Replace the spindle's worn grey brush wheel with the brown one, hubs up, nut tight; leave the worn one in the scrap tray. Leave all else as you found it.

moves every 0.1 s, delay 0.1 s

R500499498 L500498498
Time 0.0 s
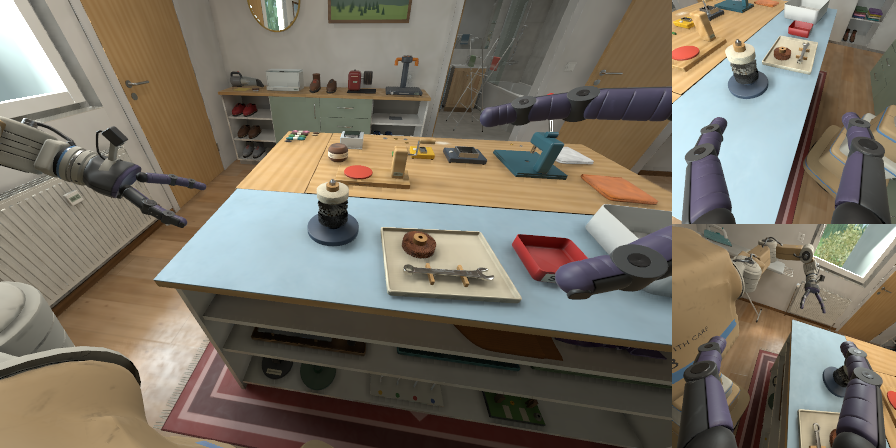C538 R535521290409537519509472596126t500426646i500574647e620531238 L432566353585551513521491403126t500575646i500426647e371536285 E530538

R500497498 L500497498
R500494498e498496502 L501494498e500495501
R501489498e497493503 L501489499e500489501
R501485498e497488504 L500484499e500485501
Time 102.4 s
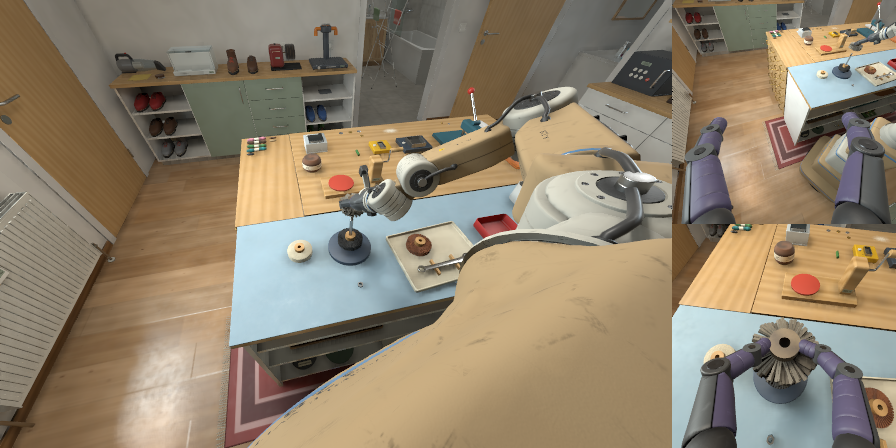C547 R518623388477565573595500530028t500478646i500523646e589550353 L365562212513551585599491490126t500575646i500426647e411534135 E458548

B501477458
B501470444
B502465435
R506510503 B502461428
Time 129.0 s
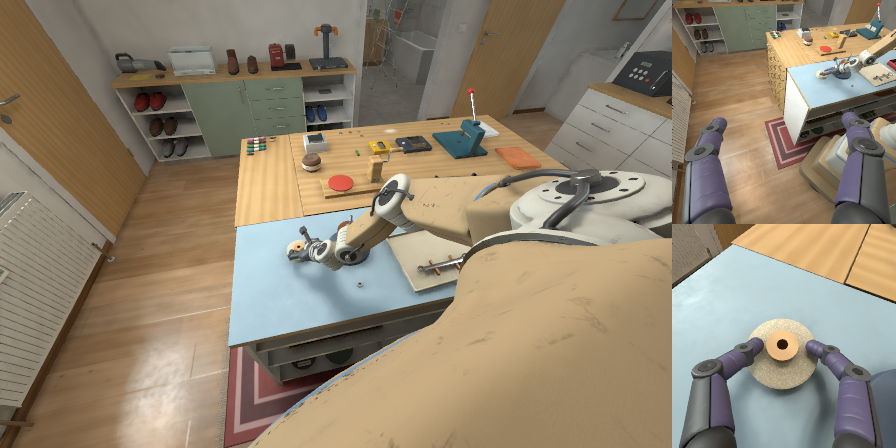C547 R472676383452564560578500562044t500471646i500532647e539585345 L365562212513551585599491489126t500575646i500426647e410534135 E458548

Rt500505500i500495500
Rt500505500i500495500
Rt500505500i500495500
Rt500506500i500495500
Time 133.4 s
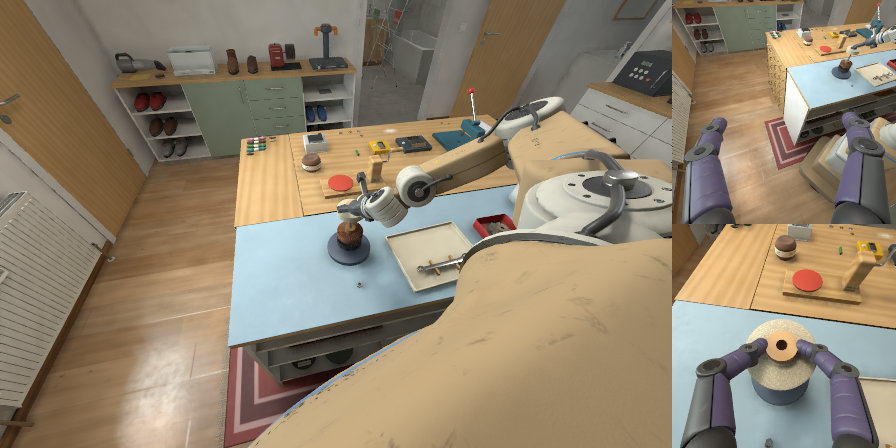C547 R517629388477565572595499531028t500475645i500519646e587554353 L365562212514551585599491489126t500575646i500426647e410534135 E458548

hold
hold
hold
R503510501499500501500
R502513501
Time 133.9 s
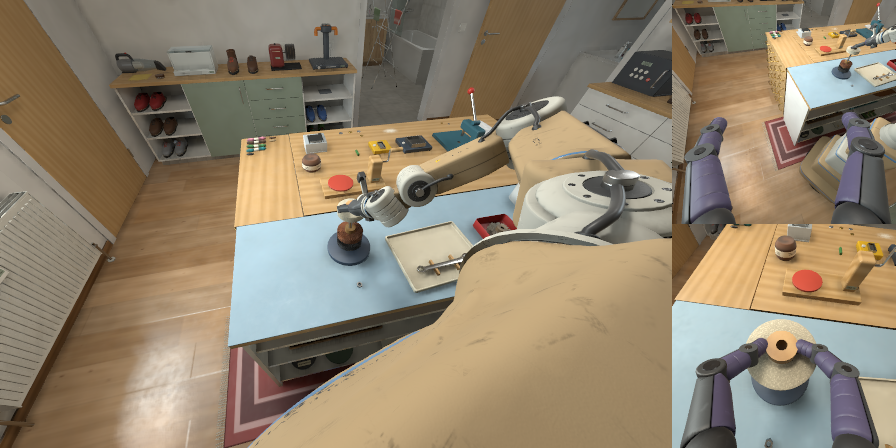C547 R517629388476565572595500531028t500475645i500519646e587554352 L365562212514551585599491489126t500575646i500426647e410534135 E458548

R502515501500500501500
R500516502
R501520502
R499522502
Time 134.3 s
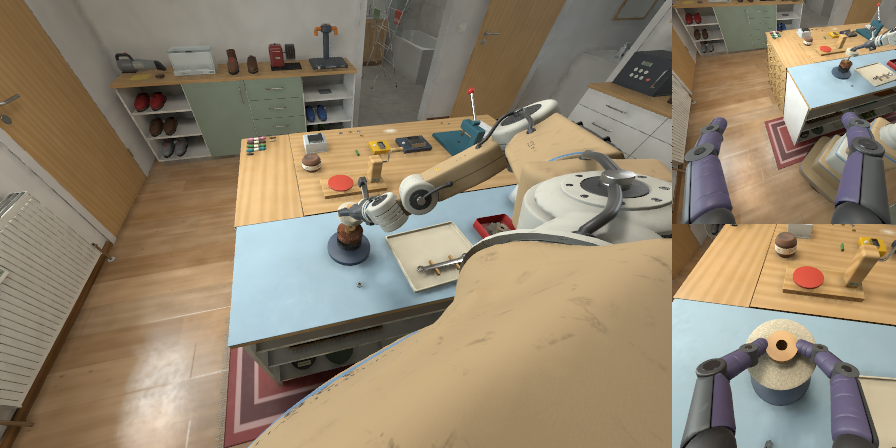C547 R517635388476565572595501531028t500475645i500519646e585556353 L365562212513551585599491489126t500575646i500426647e410534135 E458548

R499522503
R498520503
R498516503
R498513502
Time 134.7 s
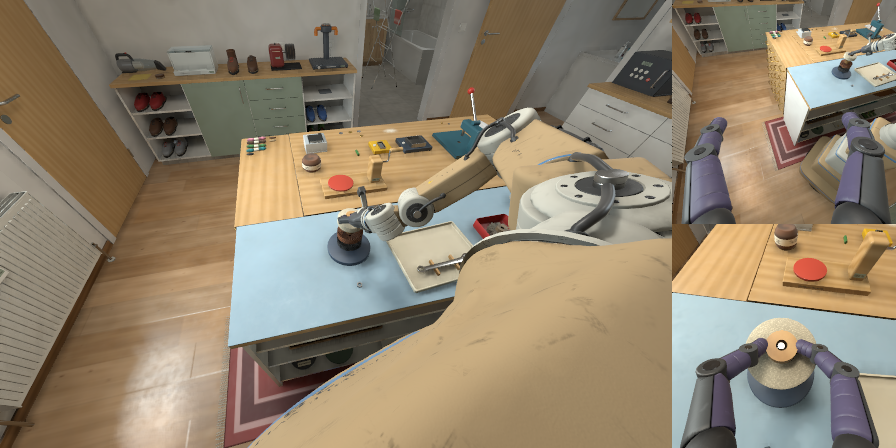C547 R517642388476565572595501531028t500475645i500519646e582560353 L365562212514551585599491489126t500575646i500426647e410534134 E458548

R498511502
R499509502
R499507502
hold
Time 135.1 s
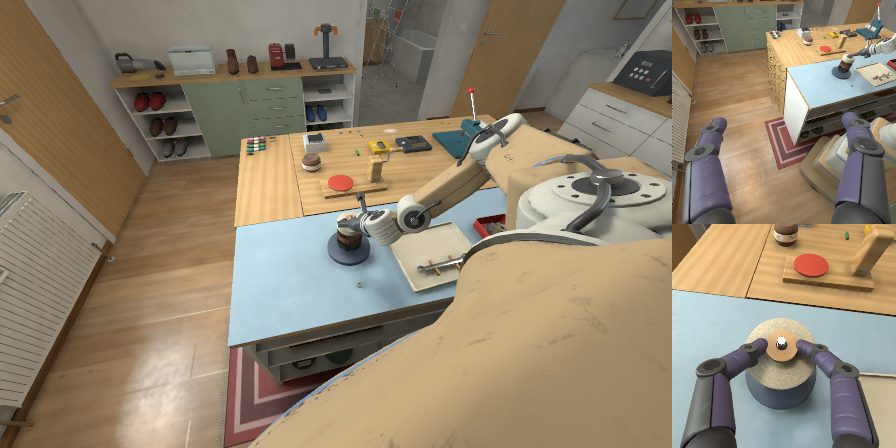C547 R517645388476564573595501531028t500475645i500519646e580561353 L365562212514551585599491489126t500575646i500426647e410534134 E458548

hold
hold
R500502503500500500500
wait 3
R499502502t500513496i500481493
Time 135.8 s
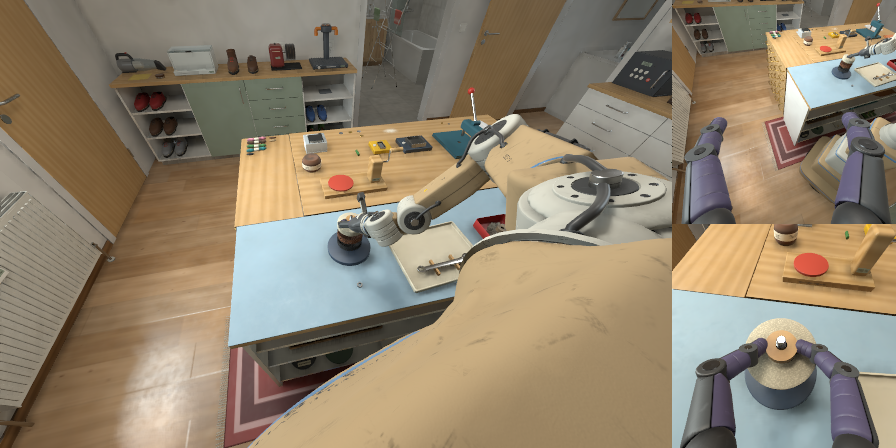C547 R518645388476564573595501531028t500475645i500519646e581561353 L365562212514551585599491489126t500575646i500426647e410534134 E458548

R498502502t500502499i500496499
Rt500498500i500502500
R498502502500499500500t500497500i500504500
Rt500493500i500511500
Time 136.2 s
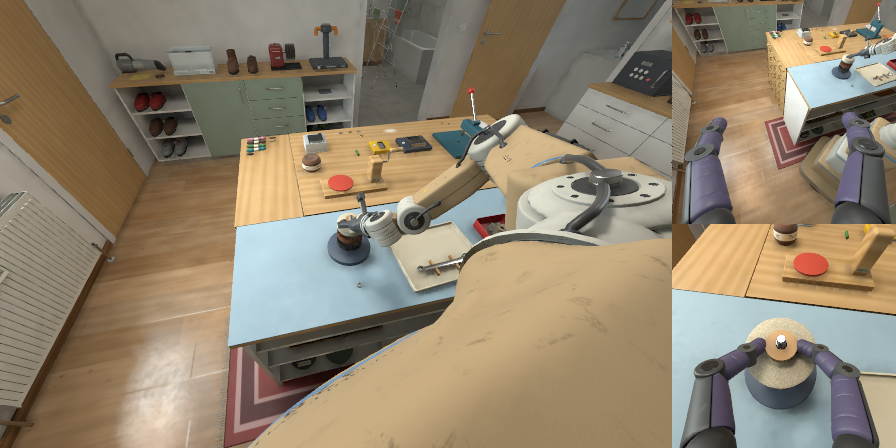C547 R518646388476564573595501531033t500472645i500522647e580561354 L365562212513551585599491489126t500575646i500426647e410534134 E458548

R498500504500500501500t500489501i500515500
R498493504500500500500t500494501i500511500
R498484504t500499500i500505500
R499476503t500502500
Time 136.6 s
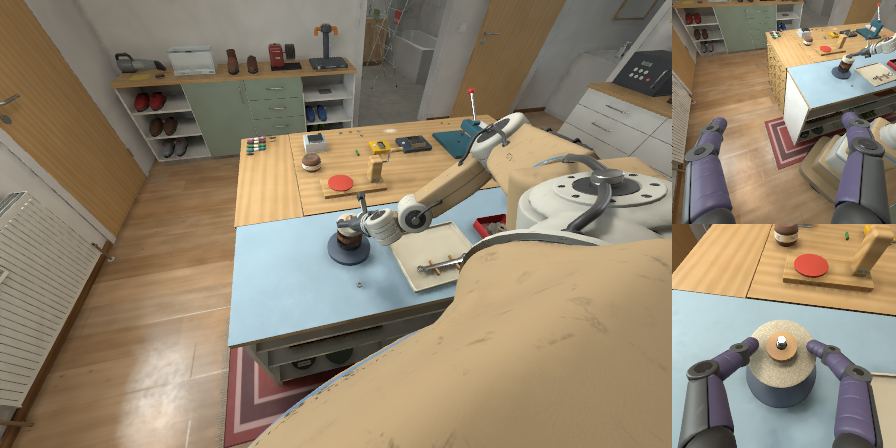C547 R517640388476564573595500531054t500464646i500535647e582559353 L365562212514551585599491489126t500575646i500426647e410534134 E458548

R499473503
R499477503
R500485504500500499500
R501494504
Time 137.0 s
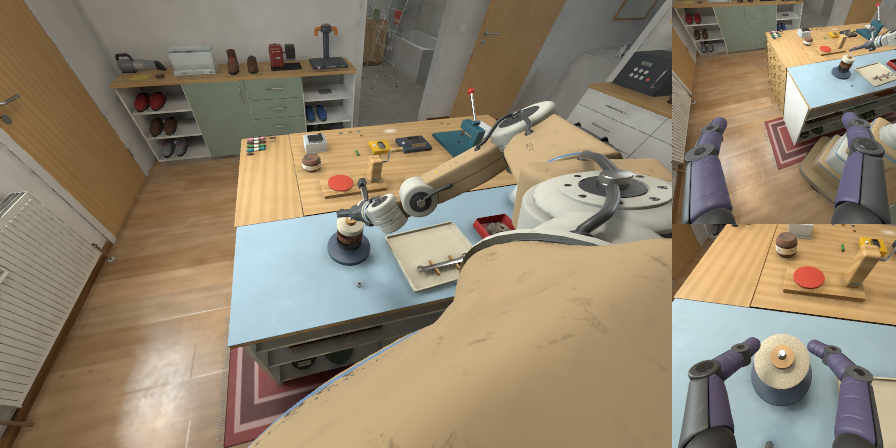C547 R517631388476564573595500532053t500465646i500535647e587555352 L365562212514551585599491489126t500575646i500426647e410534135 E458548

R501501503
hold
hold
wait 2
R501505502499500500500t500498501i500502501
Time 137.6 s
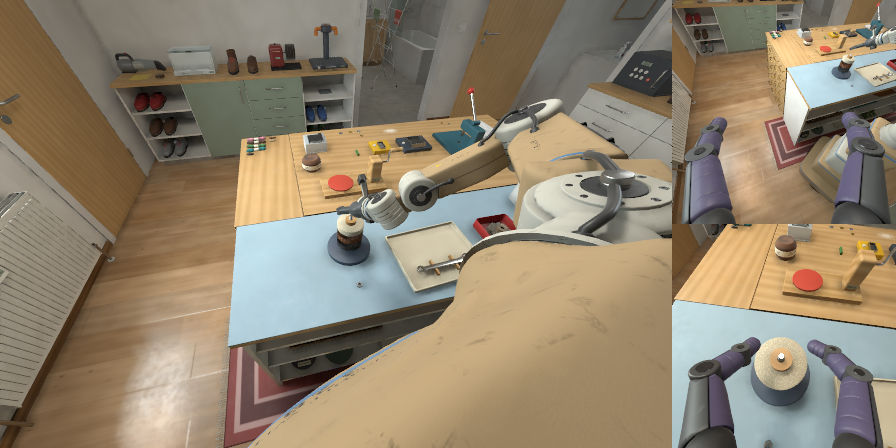C547 R517630388476564573595500531053t500465646i500535647e587554352 L365562212514551585599491489126t500575646i500426647e410534135 E458548

Rt500488503i500511503
Rt500478503i500525502
Rt500469500i500530500
Rt500475498i500527497
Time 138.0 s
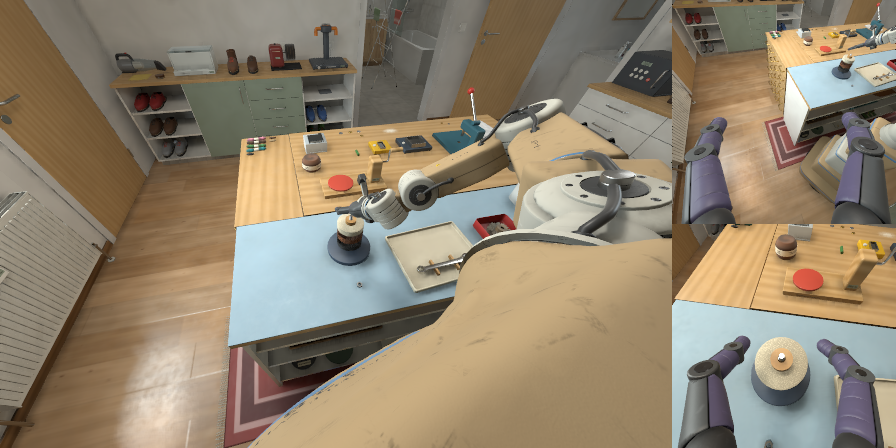C547 R517630388476565572595500531099t500442649i500558650e587554352 L365562212514551585599491489126t500575646i500426647e410534135 E458548

hold
Rt500492497i500508498
Rt500495498
Rt500498499
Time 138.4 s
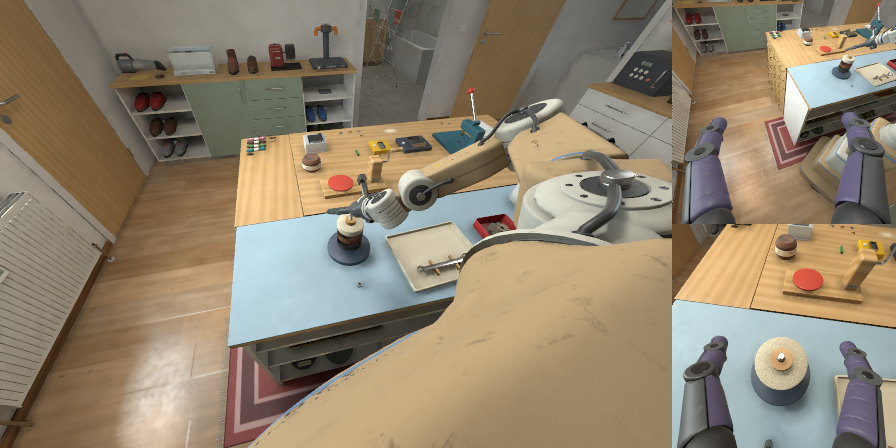C547 R517630388476565572595500531126t500425646i500574647e587554352 L365562212514551585599491489126t500575646i500426647e410534135 E458548

R503507496497501499500t500512500i500488500
R505510488493501499500t500514500
R507511482491502498500t500511500i500490500
R510513480490503498500t500507499i500490499
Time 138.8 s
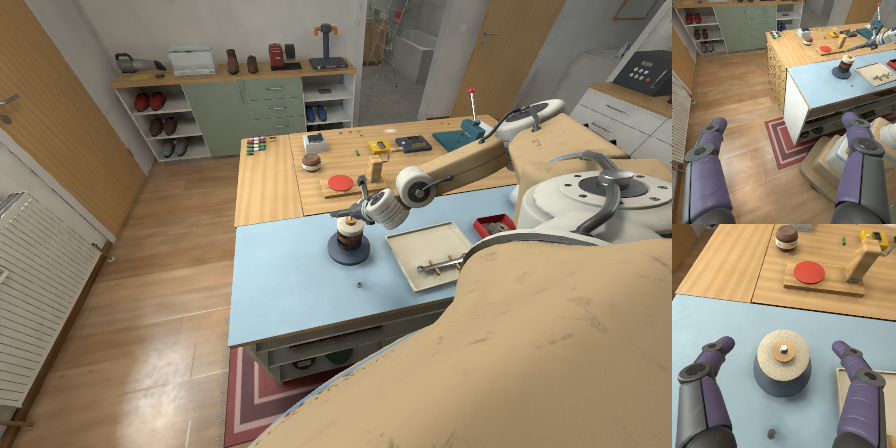C547 R517631383478570568595501530107t500438646i500562647e587554352 L365562212514551585599491489126t500575646i500426647e410534135 E458548

R511513481490503498500t500506500i500489500
R511514483490502497500t500505500i500489500
R510514483490501496500t500506500i500488499
R508513484490500497500t500507500i500489495
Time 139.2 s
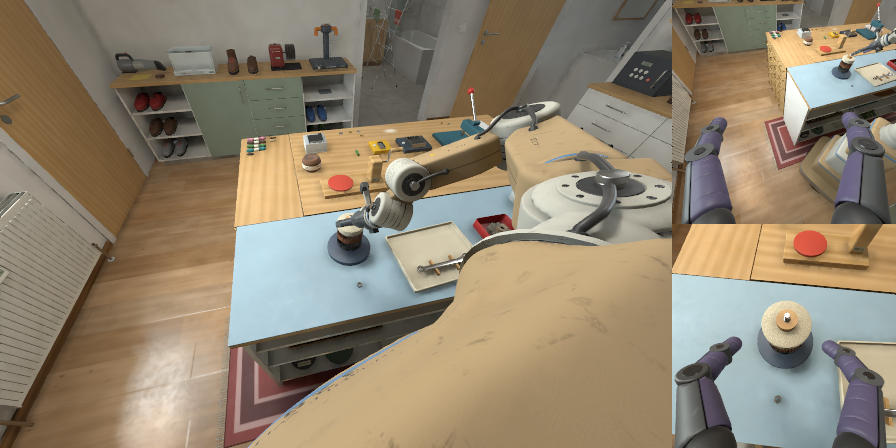C547 R520633371482579558596502527082t500447646i500546646e584555354 L365562212513551585599491490126t500575646i500426647e410534135 E458548

R506513484490500497500t500508500i500488490
R506513483489500497500t500508499i500487485e465499511
R506513484490500497500t500508496i500489489e463494512
R507515486490500496500t500508493i500490494e465495511
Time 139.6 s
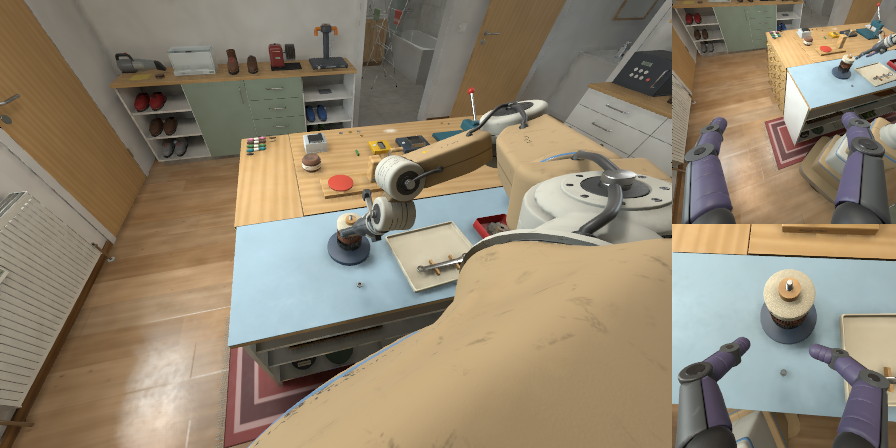C547 R521635363484586549597505522058t500456644i500531632e579554356 L365562212513551585599491490126t500575646i500426647e410534135 E458548

R507517487489499496500t500509489i500491498e469496509
R506520489489500496500t500511488i500494499e471499508
R504521491489501497500t500509492i500496500e474502506
R502523493489502498500t500507496
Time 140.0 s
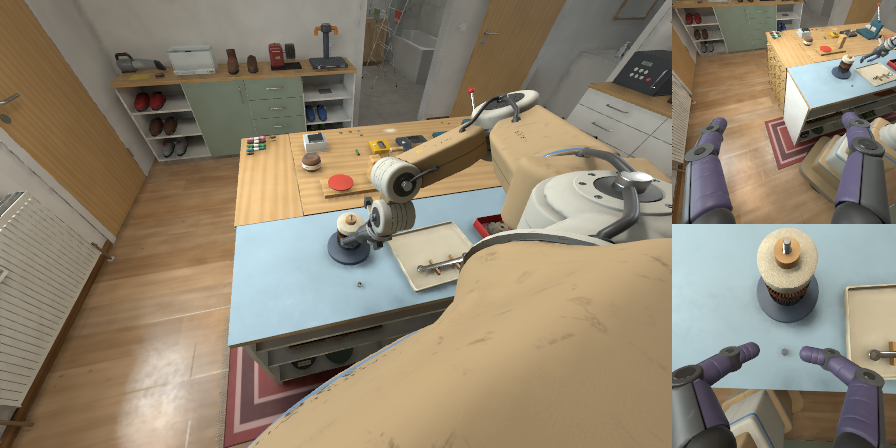C547 R523641356489593536598505517035t500470631i500523631e577553357 L365562212514551585599491489126t500575646i500426647e410534135 E458548

R503527495489503498500t500505499
R502528498489504498500t500505500
R501528499490504498500t500505500
R500528499490503498500
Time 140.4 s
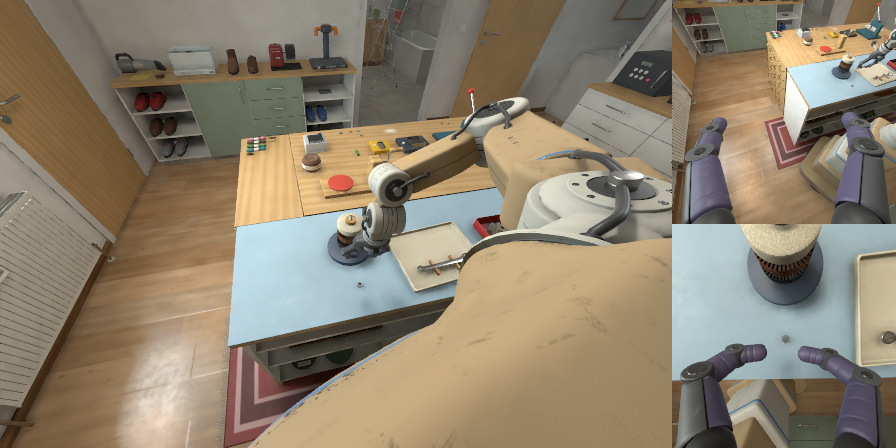C547 R523650354493597525599504512029t500476630i500522631e575556357 L365562212513551585599491490126t500575646i500426647e410534135 E458548

R500527499490503498500
R501527499490503498500
R501528498491503498500
R500527499491502498500
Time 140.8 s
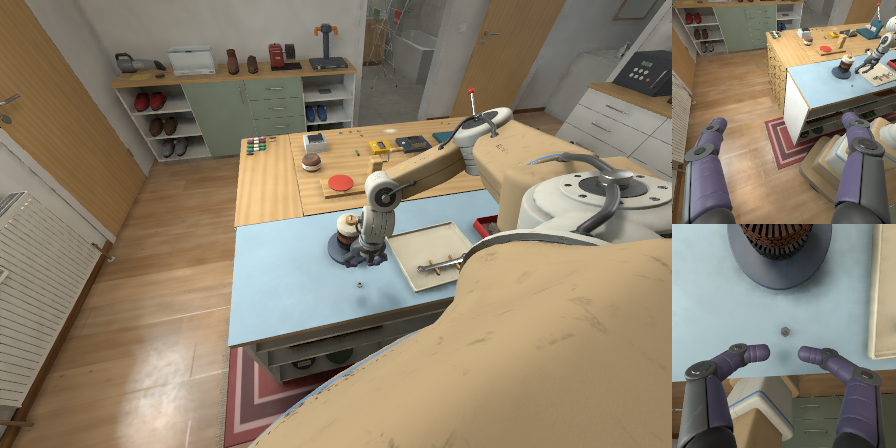C547 R524660352496599512600503507027t500478630i500522631e571560357 L365562212513551585599491490126t500575646i500426647e410534135 E458548

R500527499491502498500
R501528499491502497500
R501528500494502498500
R500529501497501499500
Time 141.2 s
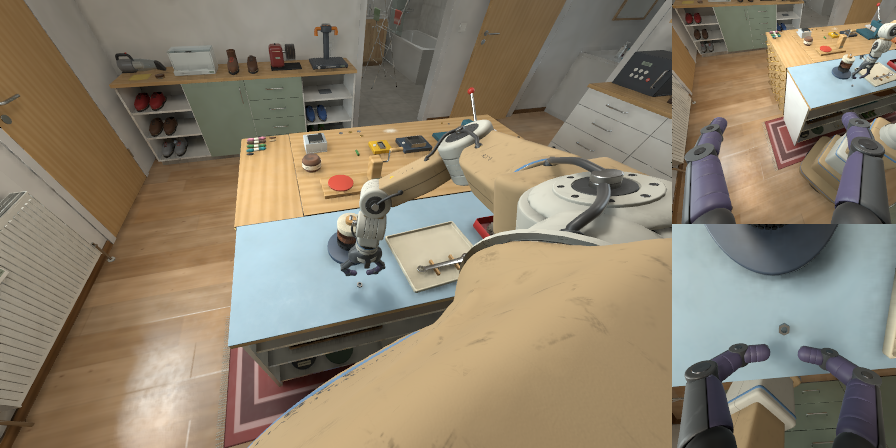C547 R524671351500600501600500505027t500478630i500522631e566566356 L365562212513551585599491490126t500575646i500426647e410534134 E458548

R500523502
hold
R501505502
hold
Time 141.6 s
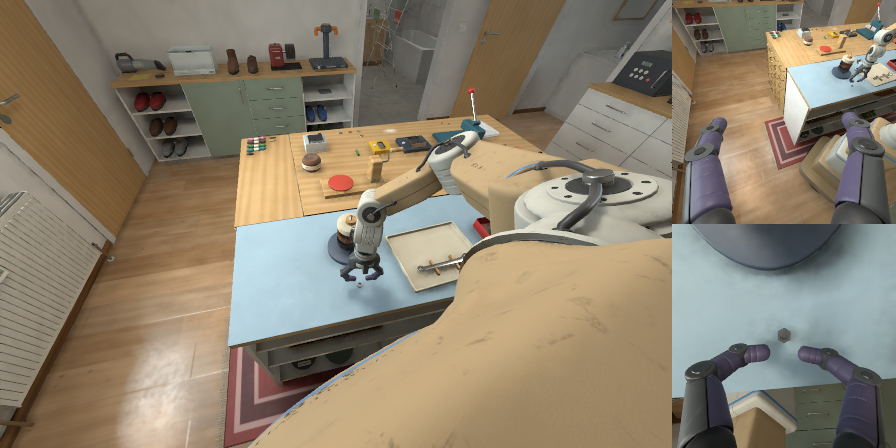C547 R524676351500600500600500504027t500478630i500522631e564569355 L365562212513551585599491489126t500575646i500426647e410534134 E458548

hold
hold
R500512502
R500520501499500499500
R500521501
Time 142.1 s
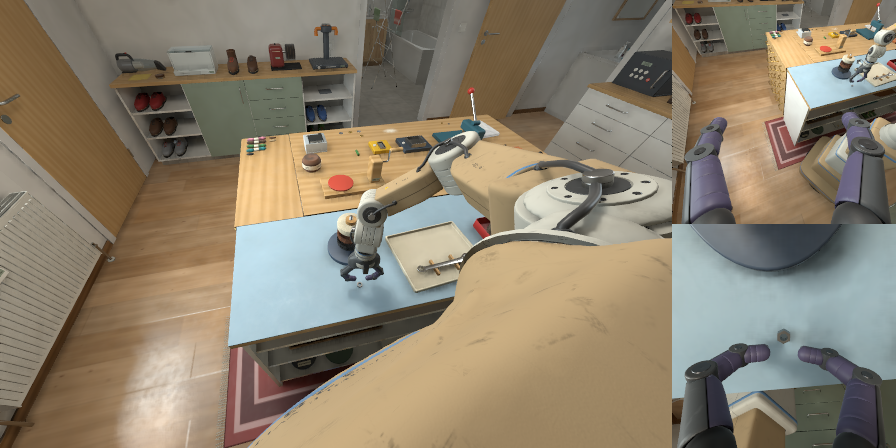C547 R524678351500600500600500505027t500478630i500522631e563571354 L365562212513551585599491489126t500575646i500426647e410534135 E458548

R501516502
R500513502
R500512502
R500511501
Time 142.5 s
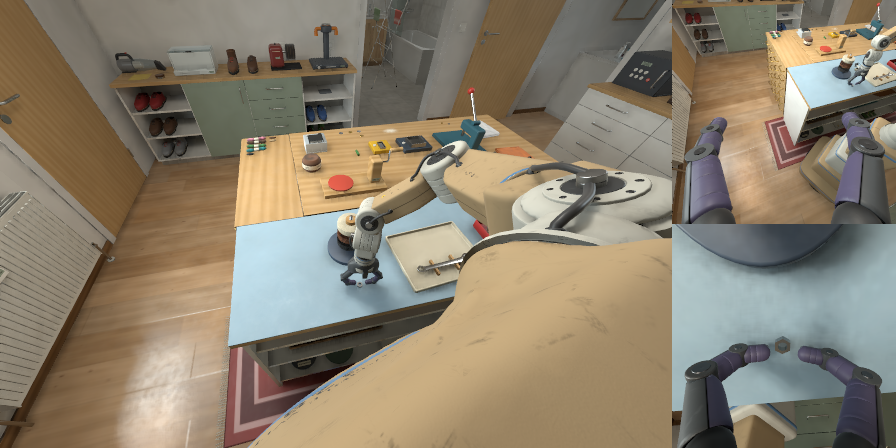C547 R524684351500600500600500505027t500478630i500522631e561574353 L365562212513551585599491489126t500575646i500426647e410534134 E458548

R500511502
hold
R500505502
Rt500499500i500499500
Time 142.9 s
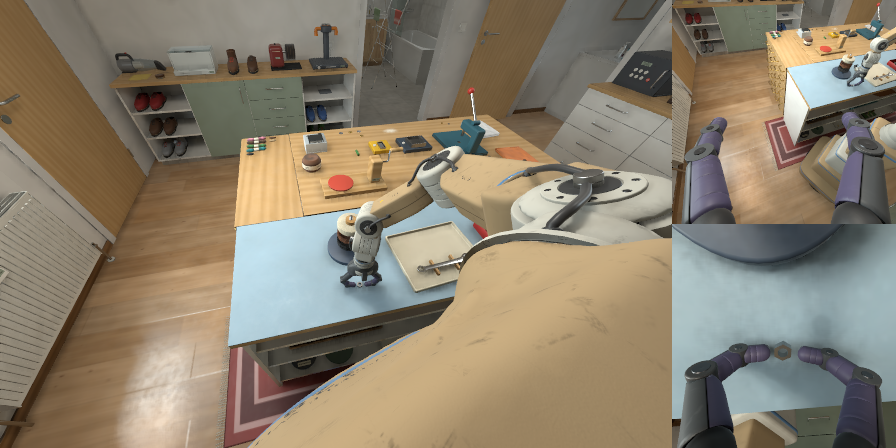C547 R524686351500600500600500505027t500478630i500522631e560575352 L365562212513551585599491490126t500575646i500426647e410534135 E458548

Rt500501499i500495498
Rt500504498i500491497
Rt500506498i500490496
hold
Rt500502502i500498503
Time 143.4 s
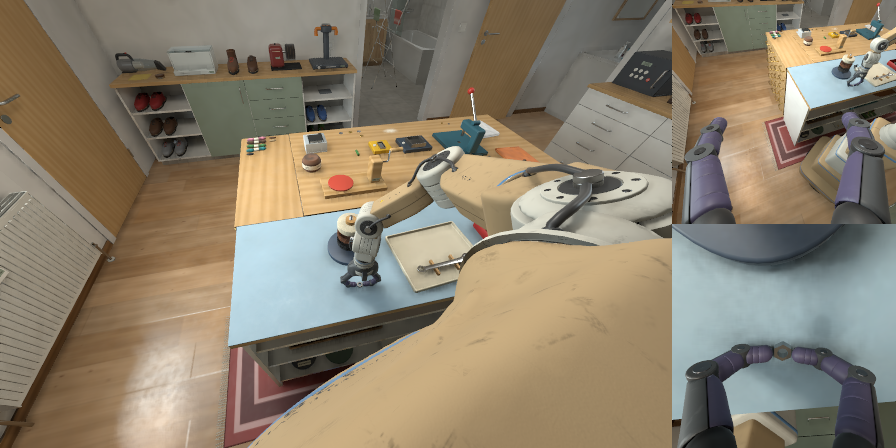C547 R524686351500600500600500505013t500483629i500513628e560575352 L365562212514551585599491489126t500575646i500426647e410534135 E458548

Rt500498501i500502502
Rt500500499i500498500
R500503503500500500500t500503497i500494496
Rt500503498i500494497
Rt500506499i500493498
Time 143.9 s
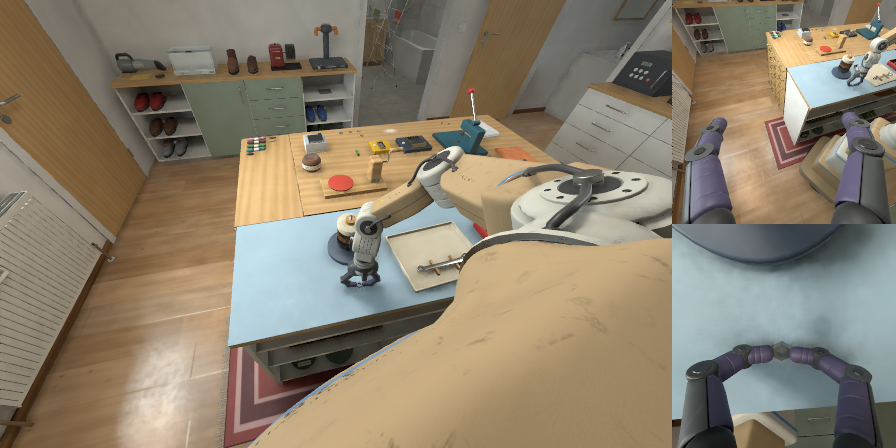C547 R524686351500600500600500505013t500482628i500512628e560575352 L365562212513551585599491489126t500575646i500426647e410534135 E458548

hold
Ri500493498
Rt500505498i500492496
Ri500491496
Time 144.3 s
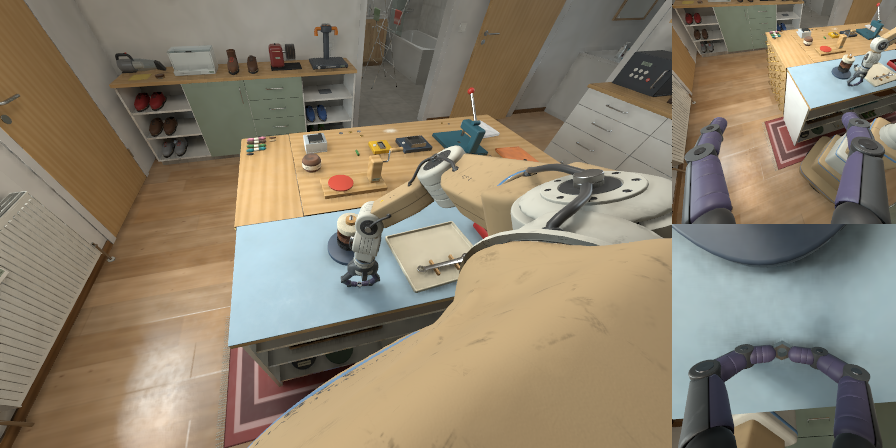C547 R524686351500600500600500505012t500484629i500512630e560575353 L365562212514551585599491489126t500575646i500426647e410534135 E458548

Rt500506498
hold
R500501502
R500496502
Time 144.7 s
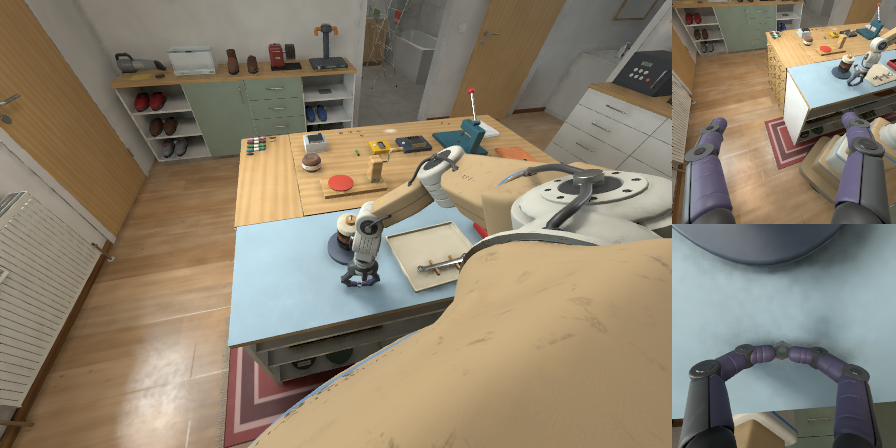C547 R524685351500600500600500505011t500484630i500512630e560575353 L365562212513551585599491489126t500575646i500426647e410534135 E458548

R500489502
R500483501
R500477502
R499472503499500500500
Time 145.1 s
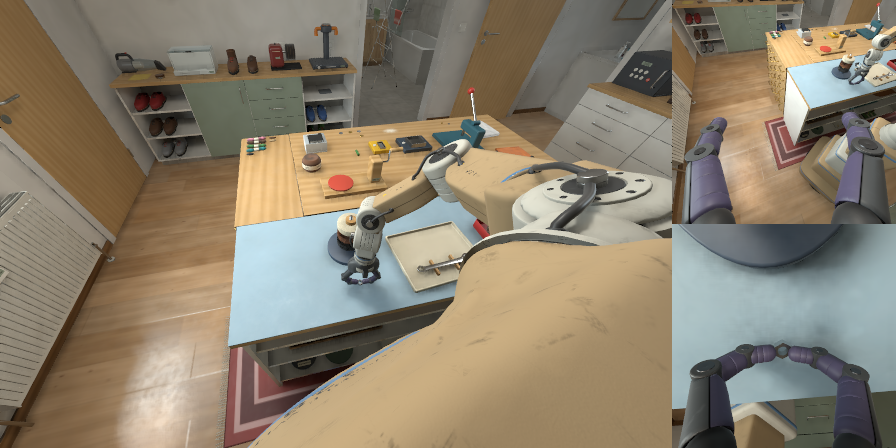C547 R524677351500600501600500505011t500484630i500512630e564570354 L365562212514551585599491489126t500575646i500426647e410534134 E458548

R499466505
R499460507
R499455508499499500500
R499452509
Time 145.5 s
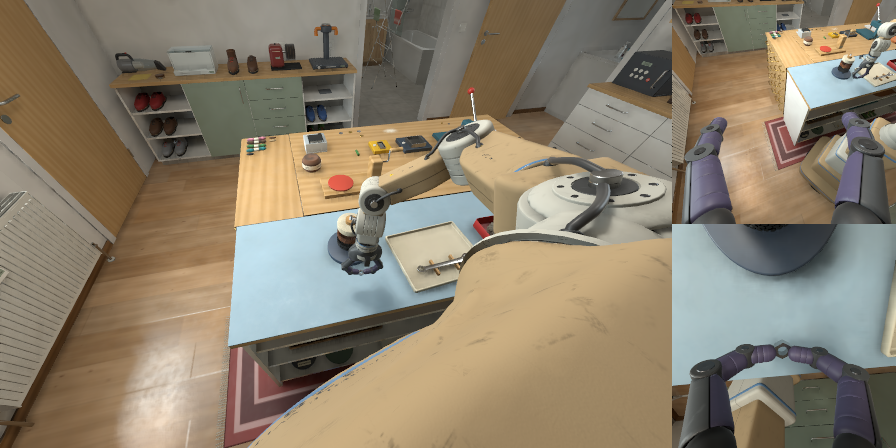C547 R524662352499600501600501505011t500484630i500512630e570560357 L365562212514551585599491489126t500575646i500426647e410534134 E458548

R498451512499499499500
R497450517
R495460528499499499500e490471506
R492472541499499499500e481472507
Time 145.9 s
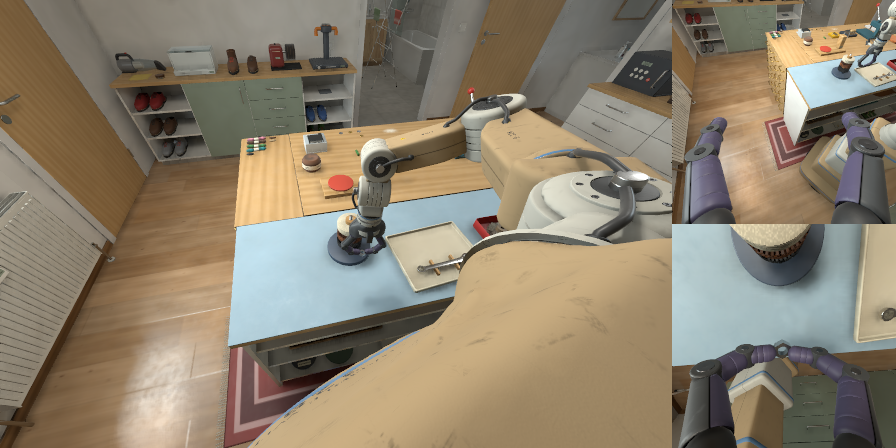C547 R523641357499600501600501507011t500484630i500512630e573549358 L365562212514551585599491489126t500575646i500426647e410534135 E458548

R489483552499499499500
R488493554499499499500
R488497553499499499500e467488503
R489498550e465489503
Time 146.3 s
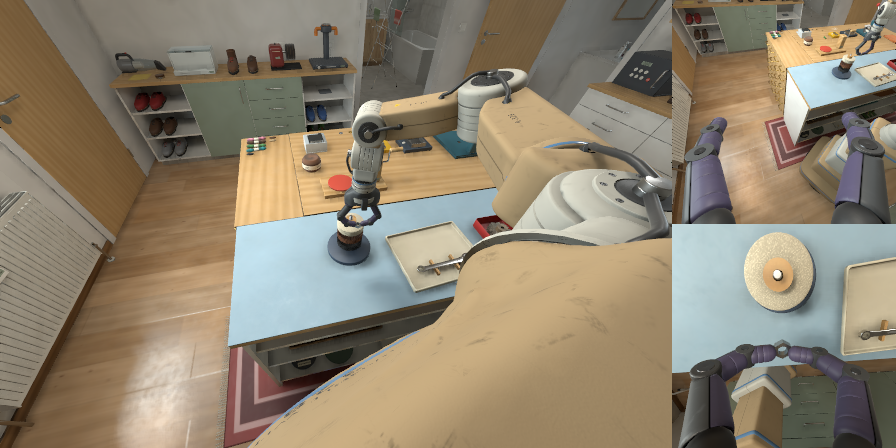C547 R519634379500600500600501508011t500484630i500512630e562544360 L365562212513551585599491490126t500575646i500426647e410534134 E458548

R492505537500499500500e474495501
R495515522
R498515511
R498509506
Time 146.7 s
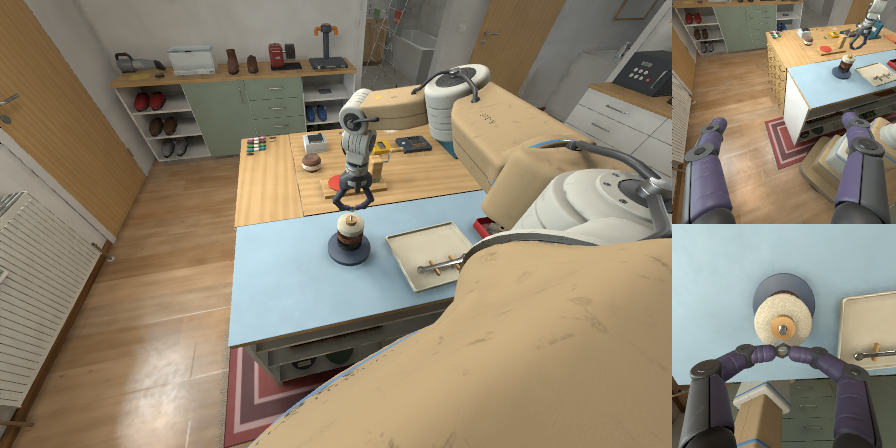C547 R517636389499600499600501510011t500484630i500512630e554546360 L365562212513551585599491490126t500575646i500426647e411534134 E458548

R499505504
hold
hold
R499505504500500499500
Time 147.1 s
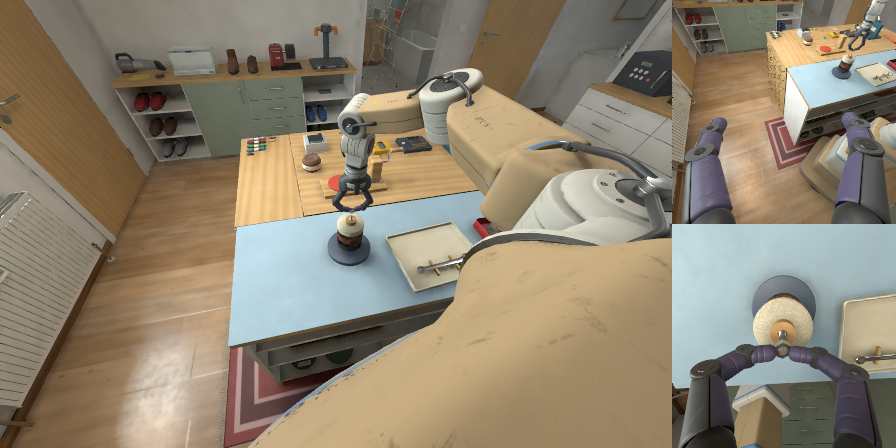C547 R517637389499600500600501510011t500484630i500512630e554546361 L365562212514551585599491489126t500575646i500426647e410534134 E458548

R499507504
R499509504
R499509504
R499509504
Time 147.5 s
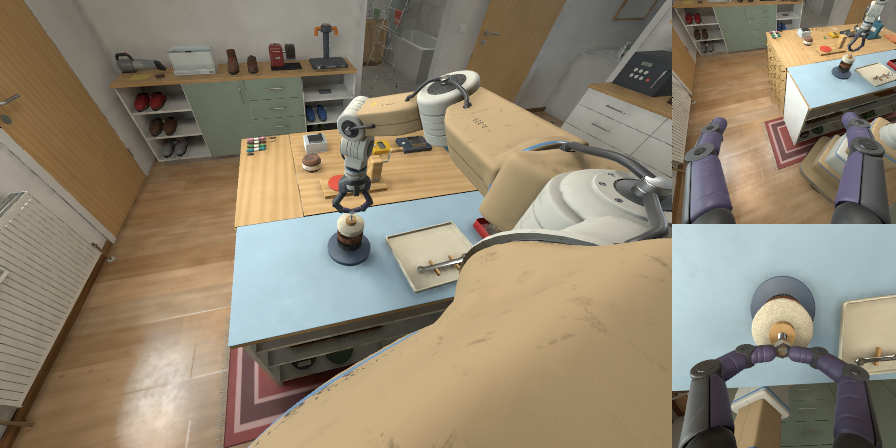C547 R517639389500600501600500510011t500484630i500512630e553547360 L365562212514551585599491489126t500575646i500426647e410534134 E458548

R499510504
R499510504
R499510504
R499509504
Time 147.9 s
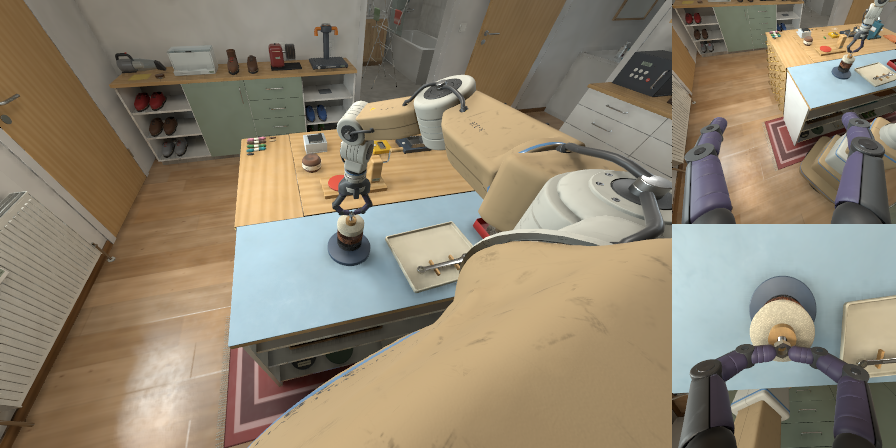C547 R517641389500600500600500510011t500484630i500512630e552549360 L365562212514551585599491489126t500575646i500426647e410534134 E458548

R499509504
R498509504
R498510504
R499509504
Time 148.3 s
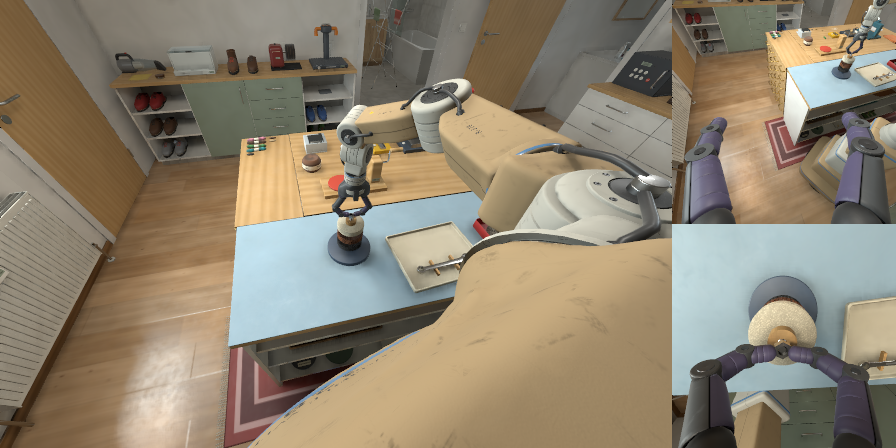C547 R517643389500600500600500510011t500484630i500512630e551550360 L365562212513551585599491489126t500575646i500426647e410534134 E458548

hold
R499503504
hold
Rt500506497i500490495
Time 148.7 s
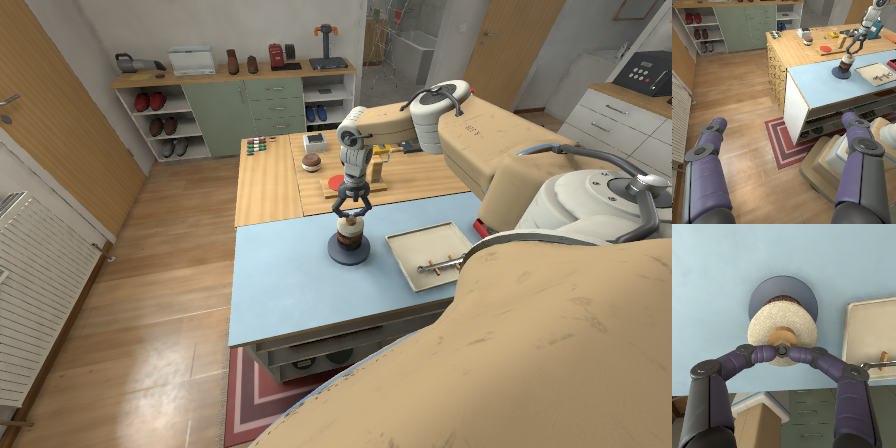C547 R517643389500600501600500510011t500484630i500512630e551550360 L365562212514551585599491489126t500575646i500426647e410534134 E458548

hold
hold
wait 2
R499504504499504500500
R499504504499523500500
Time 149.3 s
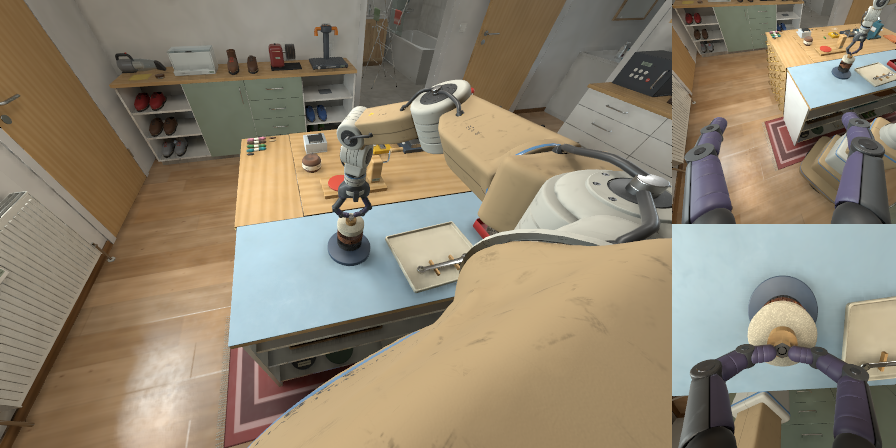C547 R517643389500600500600500505011t500484630i500512630e551550360 L365562212514551585599491489126t500575646i500426647e410534134 E458548

R499504504499543500500
R499504505500554500500
R499504505500557499500
R499504505499556499500
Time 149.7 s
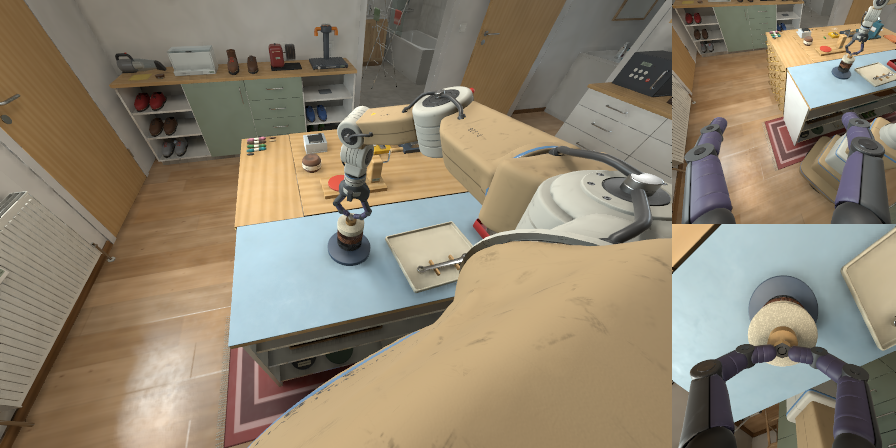C547 R517643389500600501576500435011t500484630i500512630e552553360 L365562212513551585599491490126t500575646i500426647e410534135 E458548

R499504505499556500500
R499504506500557500500
R499504506500556500500
R499504506500556500500
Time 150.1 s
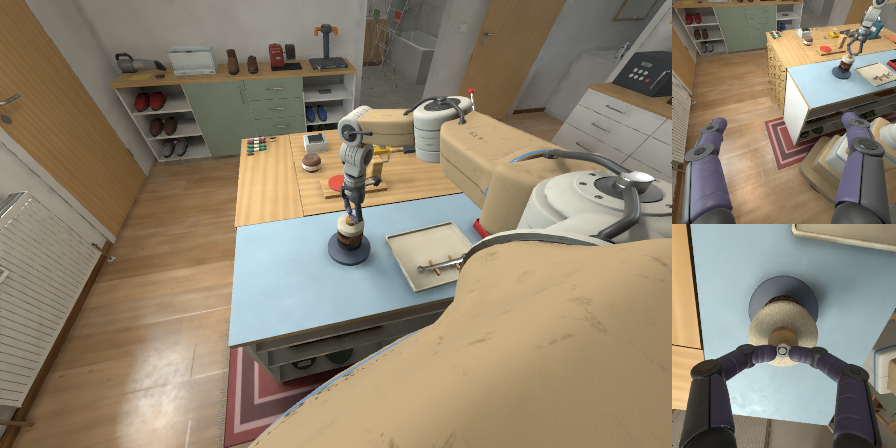C547 R517643389500600501515501401011t500485630i500512631e552555360 L365562212513551585599491489126t500575646i500426647e411534135 E458548

R500504506499556500500e503497501
R500505506499557500500e503496501
R500505506499556500500e504495501
R500505506500557500500e504497502
